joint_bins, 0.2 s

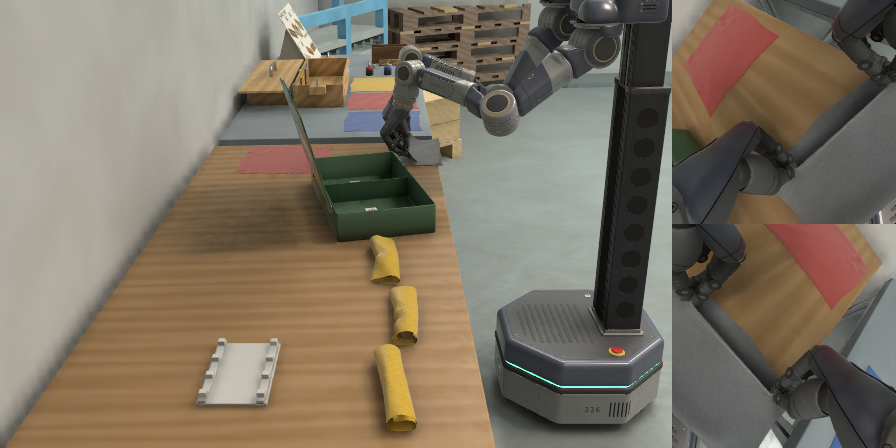R joints -21 48 17 68 -12 -101 -6, 560 -94 872, -40 -8 -91, 90 17 -41, 0, tips 16 41 124, 25 47 125, 6 47 125, -10 43 56, -22 42 51. L joints 16 62 -60 65 46 -90 26, 566 91 871, -40 8 -91, -90 17 41, 0, tips 17 -43 124, 25 -50 126, 6 -44 124, -10 -43 56, -22 -42 51. Torso joints 564. Base. Camera 619 2245 1542, 7 -92 -38, -100 -6 -4

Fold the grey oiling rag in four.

128 128 128 126 128 130 128 0 128 128 128 128 128 128 128 128 128 128 128 128 128 128 128 128 127 128 126 128 130 127 0 128 128 128 128 128 128 128 128 128 128 128 128 128 128 128 128 128 128 128
